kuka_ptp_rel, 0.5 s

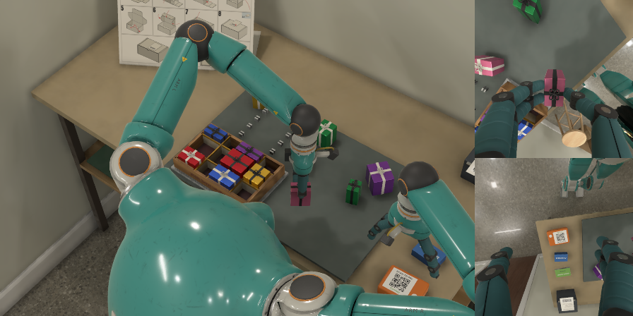R joints 91 88 -60 133 113 -93 -22, 301 -251 279, 0 0 -100, 0 100 0, 126, tips 0 -75 146, 12 74 147, -12 74 147. L joints 108 49 -100 115 -78 67 -55, 365 85 144, -3 1 -100, -73 -68 1, 26, tips 0 22 145, 12 -21 146, -12 -20 147. Torso joints 487. Base. Camera -485 -653 1620, 42 48 -77, 70 -72 -6

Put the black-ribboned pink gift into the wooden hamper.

R: PTP_REL {A1 -0.02, A2 -0.05, A3 -0.02, A4 -0.02, A5 -0.02, A6 0.00, A7 0.03}
L: PTP_REL {A1 -5.59, A2 12.76, A3 0.34, A4 -6.52, A5 2.09, A6 7.09, A7 -48.26}
L: GRIP(11.1)
